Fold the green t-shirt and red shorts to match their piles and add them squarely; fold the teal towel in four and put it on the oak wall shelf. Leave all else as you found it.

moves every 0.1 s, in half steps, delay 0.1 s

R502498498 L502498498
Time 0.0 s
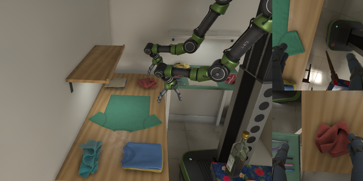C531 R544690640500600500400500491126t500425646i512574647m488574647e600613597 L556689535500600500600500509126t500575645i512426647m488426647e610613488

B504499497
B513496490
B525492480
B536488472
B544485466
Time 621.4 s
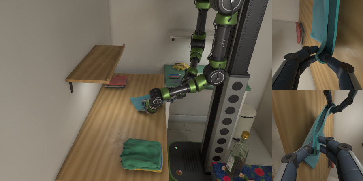C531 R551697555412547504453412502000t500490647i512508648m488507647e620620626 L513698536468546583517589457000t500509646i512494647m488495648e607622497

R479440537501498512500 L486438523510498505500
R479440535501498512500 L486438521510498505500
R480440533501498512500 L489438517510500503500
R480440533499500512500 L491438515510500505500
R479440535499496510500 L495438512510496505500
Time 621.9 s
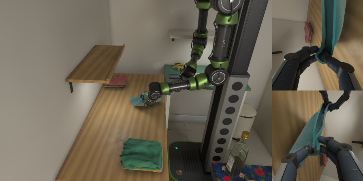C531 R546685562408540503460408502000t500490647i512508648m488507647e626618634 L510685540466540585515592463000t500509646i512494647m488494648e609622496

R477438534499494512500 L497438510510492505500
R479438535501490512500 L500438506510488505500
R477436534501488512500 L502436506510488505500
R477436534499486510500 L502434506510486507500
R477436534499486510500 L502436506510486505500
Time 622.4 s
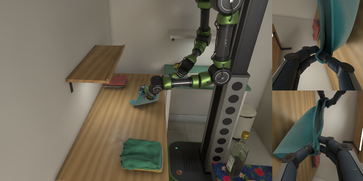C531 R541672570406533497467406499000t500491646i512508648m488507647e635614639 L509672542458533585514594470000t500509646i512494647m488494648e615622496

R476438532499486512500 L502438504510484505500
R474440530499488512500 L502440504512484505500
R472442530499488512500 L502442502512484507500
R472446528499486510500 L502444502510484507500
R470450526499478510500 L506450500508478507500
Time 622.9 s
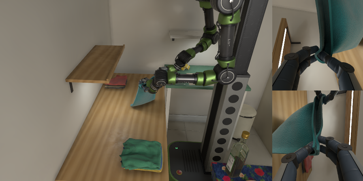C531 R535659576404526486474403497000t500491646i512508648m488507647e648610637 L509659543447525581513597479000t500509646i512494647m488494648e622621495

R468454524499472510500 L512454499508472505500
R464456524497466510500 L522458496506464504500
R462458521497464508500 L530460494506462506500
R459458519497462508500 L539462491506460506500
R459462517499462508500 L541464489506462506500
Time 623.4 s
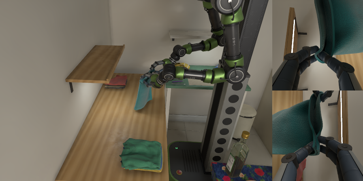C531 R528651580408521466480402494000t500491646i512508648m488507647e659610617 L513651542429520567514598485000t500509646i512494647m488494648e634617491

R463470513499468508500 L537472491506468504500
R471478510499476508500 L529478492504476504500
R484488505498484504500 L518488495504484502500
R492494503 L510494499502492502500
L504498500
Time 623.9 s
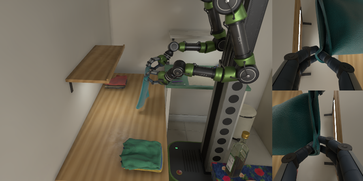C531 R523647582415517451485401492000t500491646i512508648m488507647e653613605 L518647540418517555514599491000t500509646i512494647m488495648e642613483

hold
hold
hold
hold
hold
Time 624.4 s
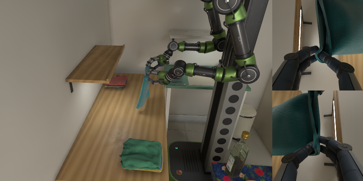C531 R522647582415517450485401492000t500491646i512508648m488507647e653613605 L518647540418517555514599491000t500509646i512494647m488495648e643613483

hold
hold
hold
hold
hold
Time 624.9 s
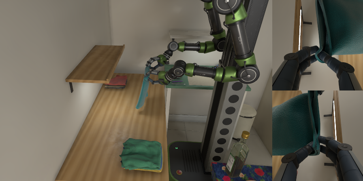C531 R522647582415517450485401492000t500491646i512508648m488507647e653613605 L518647540418517555514599491000t500509646i512494647m488495648e643613483

hold
hold
hold
hold
hold
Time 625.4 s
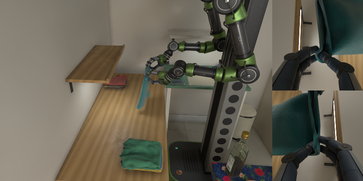C531 R522647582415517450485401492000t500491646i512508648m488507647e653613605 L518647540418517555514599491000t500509646i512494647m488495648e643613483

hold
hold
hold
hold
hold
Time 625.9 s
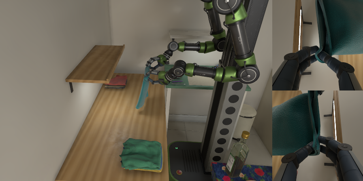C531 R522647582415517450485401492000t500491646i512508648m488507647e653613605 L518647540418517555514599491000t500509646i512494647m488495648e643613483

R510498499507500492500 L510498499495500492500
R522498496513500483500 L522498498487500481500
R540496495518500473500 L540496497482500473500
R559496494520500467500 L559496494478500468500
R575498493521500465500 L575498493476500466500
R581500492521500463500 L581500492476500464500
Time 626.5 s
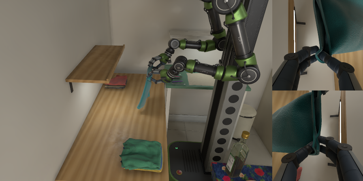C531 R531647581420537453468407481000t500491646i512508648m488507647e656612610 L527647539423537552531593479000t500509646i512494647m488495648e643612478

R573502493521500465500 L573502493478500466500
R555506494520500467500 L555506494480500469500
R520512497518500473500 L518512499482500473500
R482520501514500479500 L482518503485500479500
R443534506509500485500 L443534506489500485500
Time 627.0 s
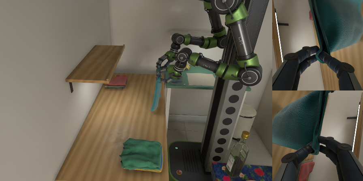C531 R541648580429558459450418470000t500491646i512508647m488507647e654613616 L537648538432558545548582468000t500509646i512495647m488495648e638613476

R415548508505500490500 L417548508495500490500
R399562511502500494500 L399564509496500494500
R391574510 L391574508
R391584512500500500500 L391584508500500502500
R395590511500500504500 L395590509502500504500
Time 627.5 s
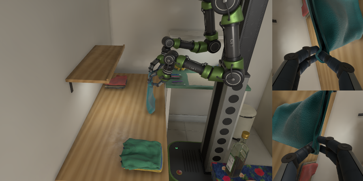C531 R523660581433563461446422468000t500491646i512508647m488507647e634620609 L519660540436563543553577465000t500509646i512495646m488495648e622620488

R401594511497500508500 L401596509504500506500
R405598511495500510500 L405598509505500508500
R411598512495502510500 L409598508505500510500
R415596510495502510500 L415596506507500511500
R425588509495502512500 L425588505507500511500
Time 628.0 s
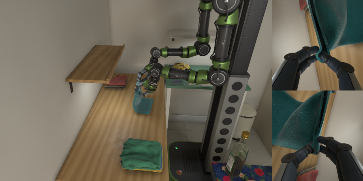C531 R500682584429558459450418471000t500491646i512508647m488507647e616623607 L496682542432558546548582468000t500509646i512495647m488495648e606623495

R437578508493500512500 L438578504507500511500
R452560505495500510500 L452560503505500510500
R466542506497500508500 L466542504
R480522503 L482524503
R492510501
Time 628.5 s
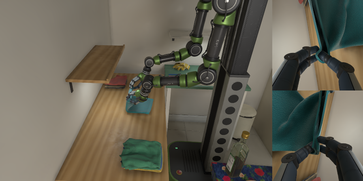C531 R490694585426552457455415473000t500491646i512508647m488507647e605622606 L486694543429552548543585471000t500509646i512495647m488495648e596622499

L500502498
hold
hold
hold
R514486499 L512486499
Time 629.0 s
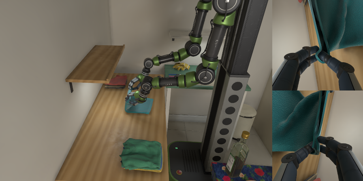C531 R489695585426552457456414473000t500491646i512508647m488507647e605622606 L485695543429552548543585471000t500509646i512495647m488495648e595622499

R526472498500500498500 L526474498
R544454495500500496500 L542456497498500498500
R555444494500500496500 L554444496
R561436494502502496500 L561436494498498496500
R561436494502502494500 L563434494498498496500
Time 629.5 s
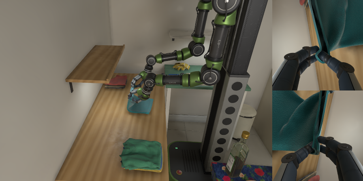C531 R497686584427554458454416473000t500491646i512508647m488507647e614623607 L493686543430554547545584470000t500509646i512495647m488495648e605623496

R561436494 L561436494
R561436494500500496500 L561436494498500498500
R561436494500500496500 L561436494498500498500
R563436494 L563436494498500498500
R563436494502500498500 L563436494498500498500
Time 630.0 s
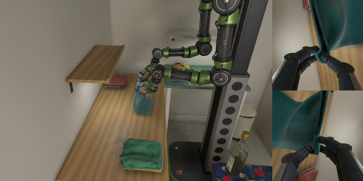C531 R510673583429557459451418472000t500491646i512508647m488507647e627622608 L505673541431556545547583469000t500509646i512495647m488495648e616621492

R563436494502500498500 L563436492498502498500
R563436494 L563436492498502498500
R561438494502498498500 L561438494498500498500
R552448496 L552448496498500498500
R538460497500500498500 L538462497
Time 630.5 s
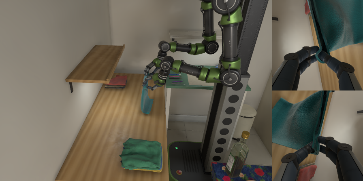C531 R522661582430558459450419471000t500491646i512508647m488507647e638619610 L518661540432558545548582468000t500509646i512495647m488495648e626619486

R512476499 L512478497
R488490501 L486490501
R464500503 L464500503502500500500
R450506504500500502500 L450506504
R441508506 L444508504
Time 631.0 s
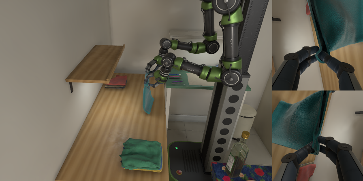C531 R520658582430558459449419471000t500491646i512508647m488507647e635620609 L515658540432558545548582468000t500509646i512495647m488495648e624620488

R441510506 L442508504500500502500
R443510506500500502500 L444510504
R445512506498500502500 L446512504502500502500
R445514506 L448514504502500502500
R445516506498500504500 L446516504
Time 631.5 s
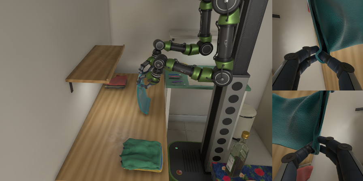C531 R507661583429557459450418472000t500491646i512508647m488507647e624622607 L503661541431557546547582469000t500509646i512495647m488495648e614622493

R447520506 L446520504502500504500
R447524506 L448524504
R449526506500500502500 L450526504502500504500
R450526504500500504500 L452526505
R452528505498500504500 L452528505502500504500
